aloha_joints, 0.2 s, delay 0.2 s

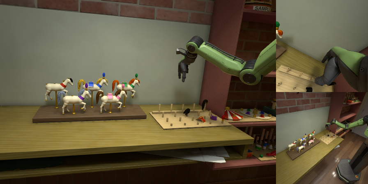R joints 25 36 91 -94 52, 543 -480 230, 1 -7 -100, 48 -88 6, 37, tips 15 11 124, 15 82 126, 6 43 74, -10 40 66. Torso joints 811. Base. Camera 316 631 412, 39 -89 -25, -91 -42 7
[0.439, 0.620, 1.584, -1.641, 0.901, 0.39, 0.015, 0.011, 0.124, 0.015, 0.082, 0.126, 0.006, 0.043, 0.074, -0.010, 0.040, 0.066, 0.811, 0.000, 0.000, 0.000]

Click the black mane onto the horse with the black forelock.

[0.444, 0.615, 1.581, -1.639, 0.900, 0.38, 0.015, 0.011, 0.124, 0.016, 0.083, 0.125, 0.006, 0.043, 0.074, -0.010, 0.040, 0.066, 0.811, -0.031, 0.001, -0.042]
